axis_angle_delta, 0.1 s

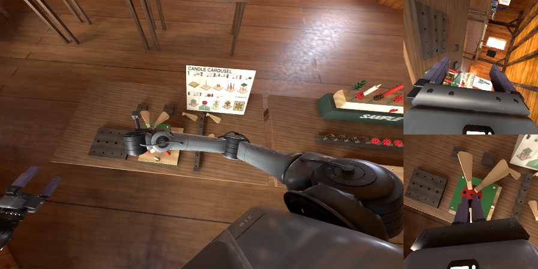R 551 38 283, 55 -13 -83, -22 -98 1, 11. L 601 457 310, 73 -61 -31, 24 -20 95, 94. Base. Head -35 69. Camera 206 -32 873, 30 -21 -93, -57 -82 0

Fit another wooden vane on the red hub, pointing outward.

right position: 0.0 -0.1 -0.3; rotation: 0.29 -0.75 0.60 0.1; gripper: 0.0
left position: 0.0 0.0 0.0
base: 0.0 0.0 0.0
